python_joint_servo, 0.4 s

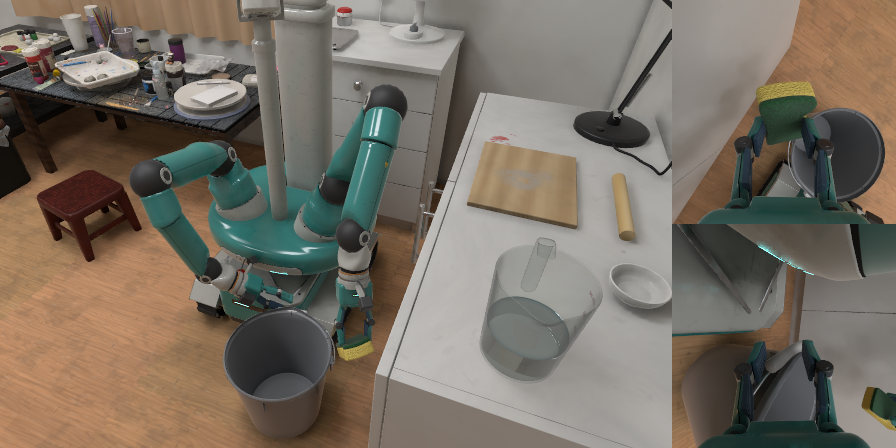R joints -15 66 123 85 36 -86, 289 117 259, -32 76 -57, -13 56 82, 46. L joints 19 9 125 -56 24 58, 445 386 430, 36 17 -92, 53 -85 5, 46. Torso joints 20. Camera 1038 575 1254, -72 -29 -63, -37 93 0
right.servo_j([-0.256, 1.157, 2.138, 1.484, 0.620, -1.506])
right.gripper.move(0.046)
left.servo_j([0.331, 0.164, 2.184, -0.981, 0.413, 1.006])
left.gripper.move(0.046)
torso.move(0.020)

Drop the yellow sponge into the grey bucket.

right.servo_j([-0.255, 1.161, 2.140, 1.498, 0.617, -1.534])
left.gripper.move(0.045)
